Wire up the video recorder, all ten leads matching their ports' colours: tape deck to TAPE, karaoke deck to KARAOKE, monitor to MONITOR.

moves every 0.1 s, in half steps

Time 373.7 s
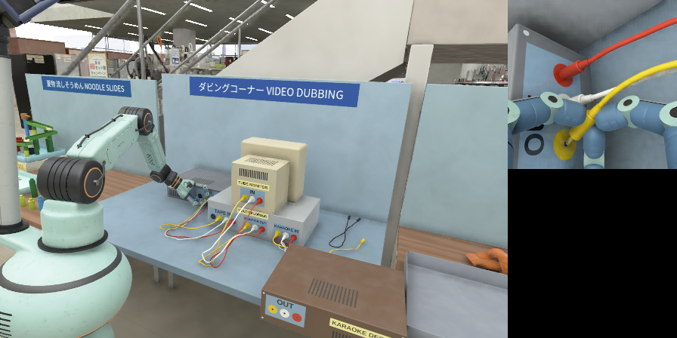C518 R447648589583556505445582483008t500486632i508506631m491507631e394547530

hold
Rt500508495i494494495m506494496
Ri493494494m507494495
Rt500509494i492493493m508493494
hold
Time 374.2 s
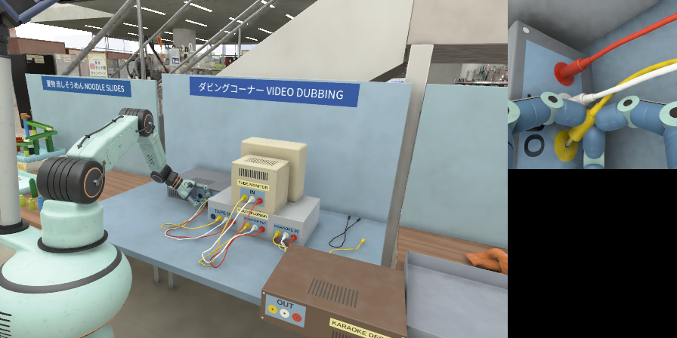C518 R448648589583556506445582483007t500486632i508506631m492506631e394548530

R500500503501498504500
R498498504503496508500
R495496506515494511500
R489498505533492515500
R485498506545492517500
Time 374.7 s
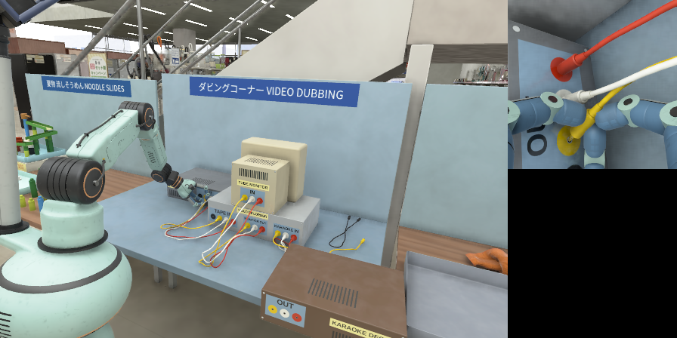C518 R447648590577561519439579494007t500486632i509506631m493507632e395542528

R486498508547492517500
R486498508550492518500
R487496509550490518500
R490494510549490519500
R491494509549492519500t500510493i493493495m504491494
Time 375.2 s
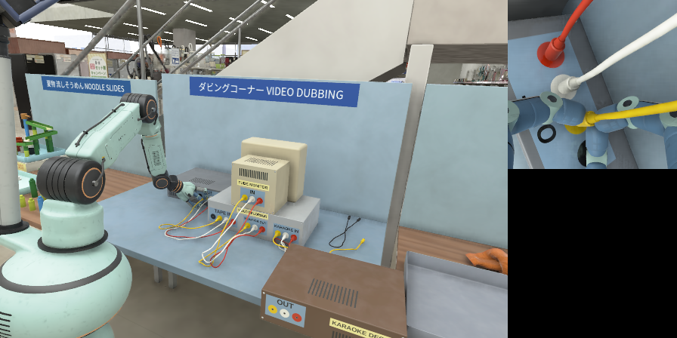C518 R444648592564557552426564522007t500485633i508506630m494508631e400534524

R492496506536494516500
R495498504518496507500
hold
R498498504
hold
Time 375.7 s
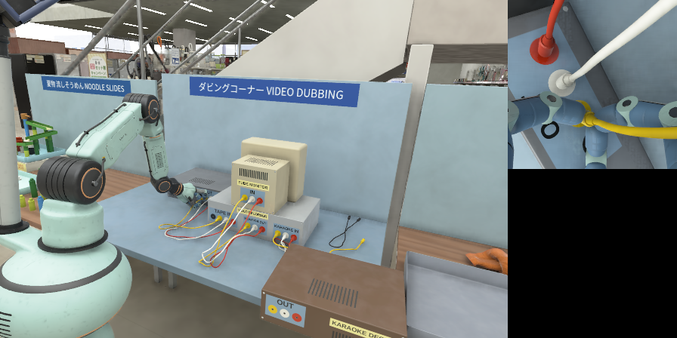C518 R443647593560553559423557528006t500485633i507506630m494507631e402534524

R500500503t500515489i490491492m508488490
R502502503t500515488i489491491m509487489
R503504508t500516488m509486489
R505502514t500515488m508486489
R507502517
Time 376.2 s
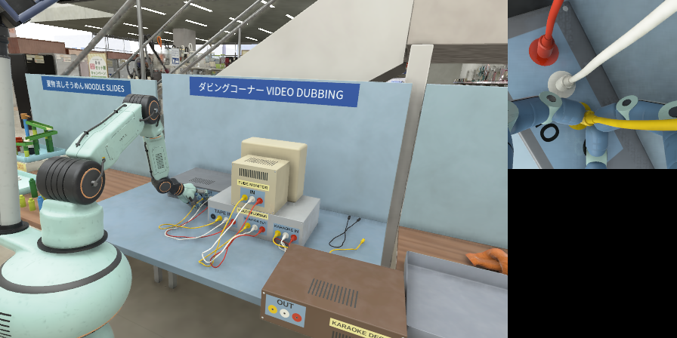C518 R444648593560553560423557528006t500485633i508506630m495507631e402535524

R507500517
R506500515
hold
Rm506486491
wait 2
R507500512
R506500515i489492492m505485491
R507500512
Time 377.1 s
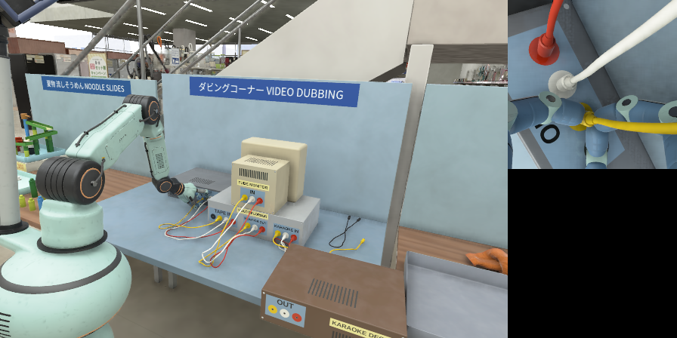C518 R444648595560553559423557528006t500485632i508505630m495507630e402535524

R503500508t500514491i488492490m511491489
R501500502t500507496i494496496m505495495
R500500497t500499500i500499500m500499500
R498500494t500497500i502501500m498501500
R497500492t500495500i504502500m496502500
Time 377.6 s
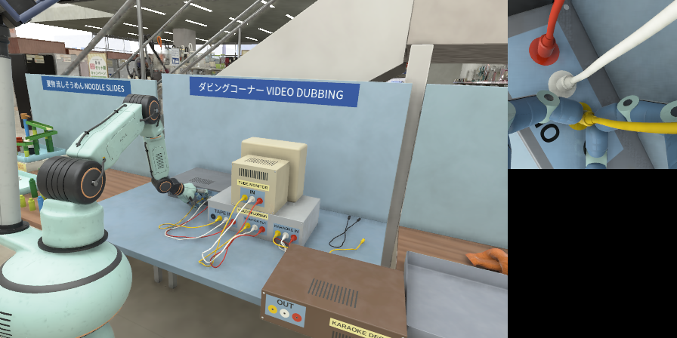C518 R444648594560553560423557528009t500482633i509506630m494508631e402535524

R492498493t500494500i507504501m491504501
R489494495t500497500i508504502m491503502
R484490499493500498500m492501502
R478486504482500493500t500501500i503501502m495500501
R474484504477502492500i502500501
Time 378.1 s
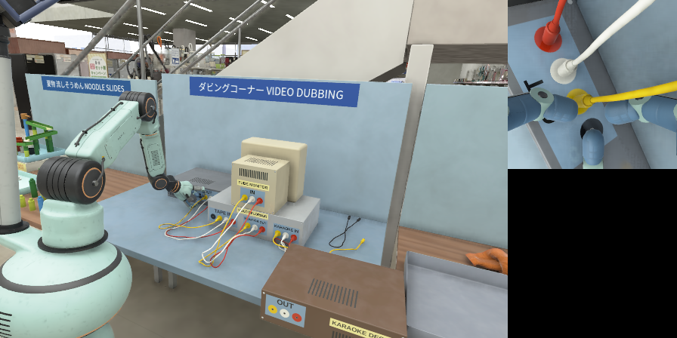C518 R439645593562556555425562523024t500479633i517510632m483510632e399532523

R474482504474502492500i501500501
R477478502471504494500
R476476498468504496500
R479476495467504502500
R482478496470502507500
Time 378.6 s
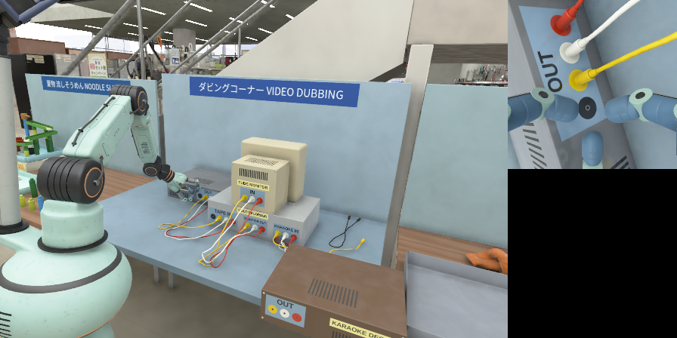C518 R433640592565567536427568507025t500479633i518510633m483510632e392527522

R485480496474500512500
R488484497478500514500
R492488499484500512500
hold
hold
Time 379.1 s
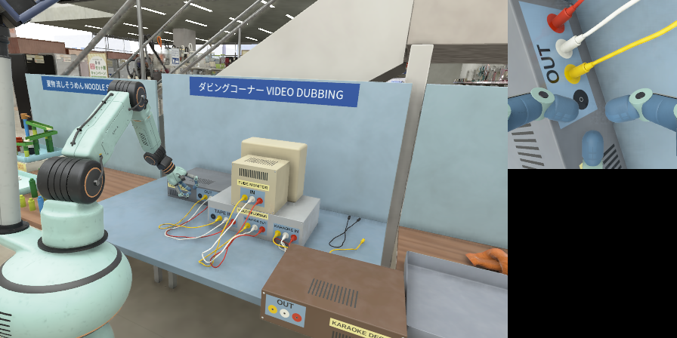C518 R431637592559577526421561497025t500479633i518510633m483510632e392523519

R498496497
R487480489
R477462475
R475442449498500507500
R481432427495502514500
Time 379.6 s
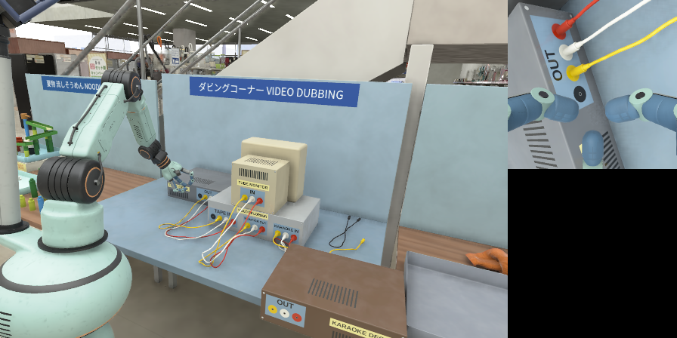C518 R426627583556579526419559497025t500479633i518510633m483510632e390515513

R500438408494506519500
R517452398490506524500
R528460396490506527500
R532466398488506528500
R531470403488506528500
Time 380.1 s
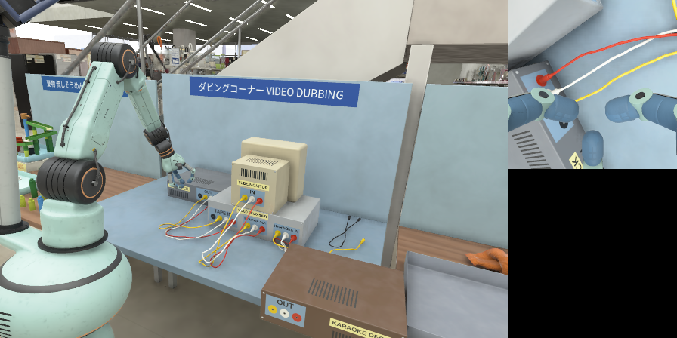C518 R431616556538591517408539497025t500479633i518510633m483510632e396496492

R530472409489506525500
R529474414489506525500
R530472412489508525500
R532472408489506525500
R532470405489506525500
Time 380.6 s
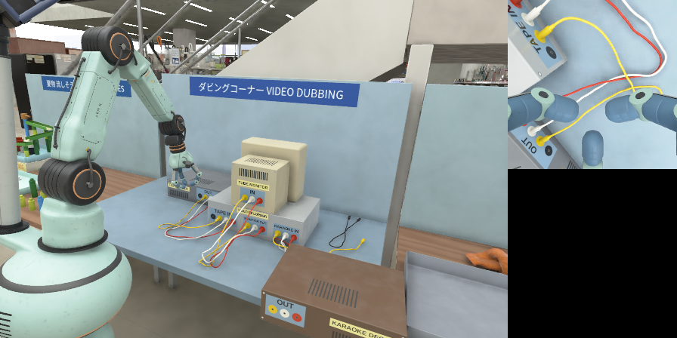C518 R438609532516598507401516500025t500479633i518510633m483510632e399487474

R532470402490506524500
R531470403492504523500
R526474417491504519500
R520482439494502512500
R511492467
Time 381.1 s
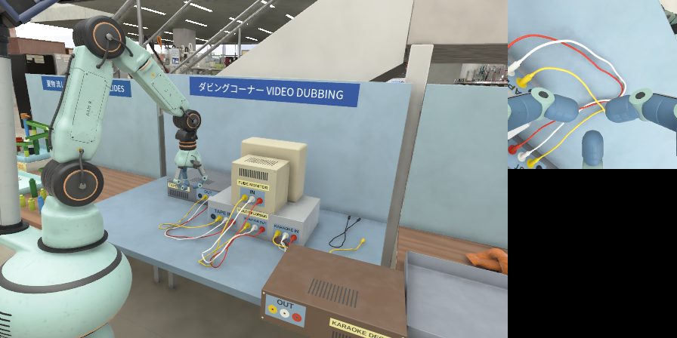C518 R444603510500600501400500502025t500479633i518510633m483510632e399484463

R505496489
hold
hold
hold
B500497500
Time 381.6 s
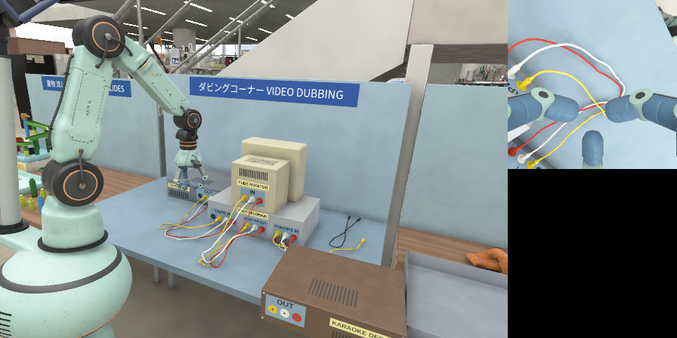C518 R445602510500600500400500502025t500479633i518510633m483510632e399484462

B501493500
B501487500
B502482500
B502478500
B503474500
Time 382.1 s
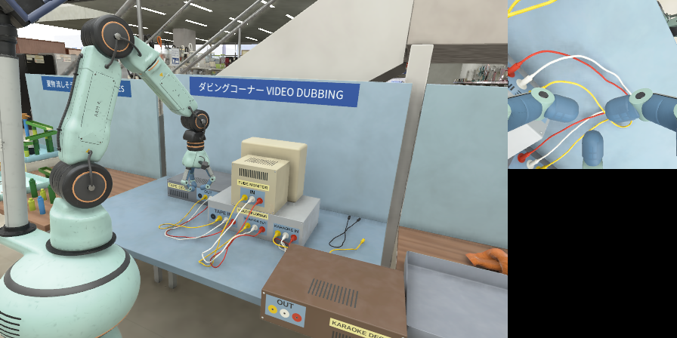C518 R452602507500600500400500502025t500479633i518510633m483510632e406484460

B503470500
B503467500
B503466500
B504465500
B504463500
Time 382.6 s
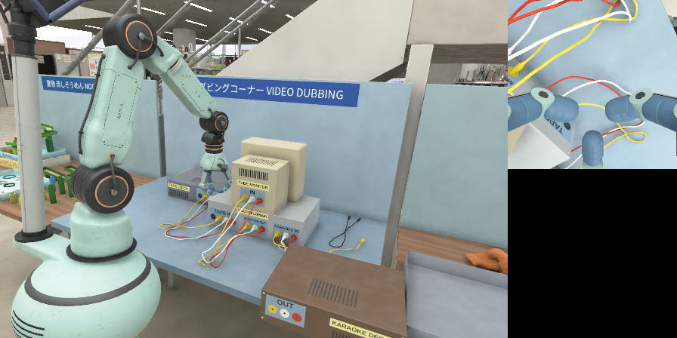C518 R470602500500600500400500502025t500479633i518510633m483510632e423484453

B504463500
B504464500
B504465500
B503468500
B503471500
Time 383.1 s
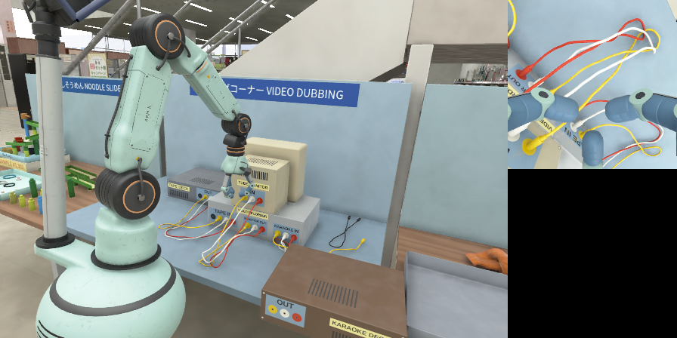C518 R488602494500600500400500502025t500479633i518510633m483510632e441484447

B503474500
B502478500
B501483500
B501488500
B501493500
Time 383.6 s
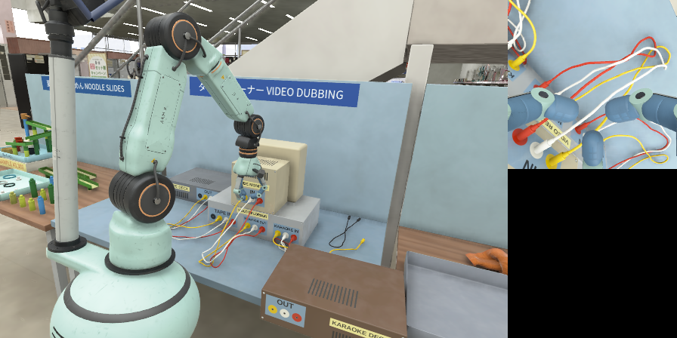C518 R497602490500600500400500502025t500479633i518510633m483510632e452484443

hold
hold
hold
hold
hold
